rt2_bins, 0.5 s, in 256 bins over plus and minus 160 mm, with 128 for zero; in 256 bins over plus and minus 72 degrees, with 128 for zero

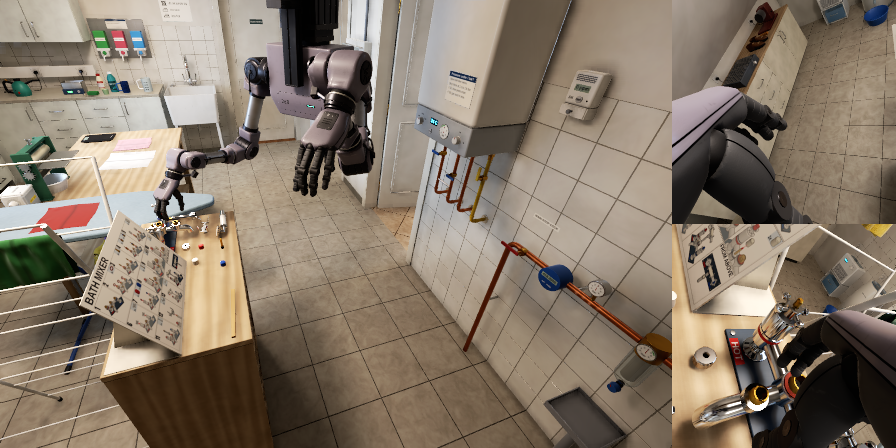R 500 -343 122, -1 0 -100, 100 9 -1, 65, tips 15 7 124, 24 87 125, 5 87 125, -11 40 66, -27 38 59. L 593 425 530, 0 0 -100, -100 0 0, 96, tips 15 12 123, 26 -105 124, 5 -106 125, -16 -106 122, -40 -102 103. Base. Camera 1106 770 831, -72 -41 -57, -51 86 3

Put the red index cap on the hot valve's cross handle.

0 130 184 103 128 128 186 80 128 128 128 128 128 128 128 128 128 128 128 128 128 128 128 128 128 128 128 128 128 0 128 128 128 128 128 128 128 128 128 128 128 128 128 128 128 128 128 128
